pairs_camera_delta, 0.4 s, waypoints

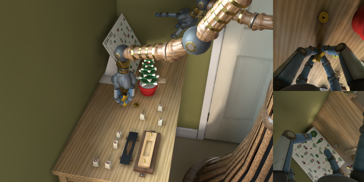R 234 -362 1804, -43 36 83, -38 76 -52, 59, tips 0 -39 178, 146 0 158, 0 40 179, -146 0 157. L -64 44 1595, 0 79 61, 64 -47 61, 28, tips 0 24 179, 14 0 180, 0 -24 179, -15 0 180. Base. Camera 1034, 0 -80 -60

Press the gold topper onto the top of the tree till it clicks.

R: position x=+0 y=+0 z=+0 grip=+1 thumb thumb_x=+0 thumb_y=+0 thumb_z=+0 index index_x=-1 index_y=+0 index_z=+1 middle middle_x=+0 middle_y=+0 middle_z=+0 | L: position x=+0 y=+0 z=+0 grip=-18 thumb thumb_x=+0 thumb_y=-5 thumb_z=-2 index index_x=-8 index_y=+0 index_z=-5 middle middle_x=+0 middle_y=+9 middle_z=-4 ring ring_x=+7 ring_y=+0 ring_z=-5 | base forward=+0 left=+0 turn_left=+0.0
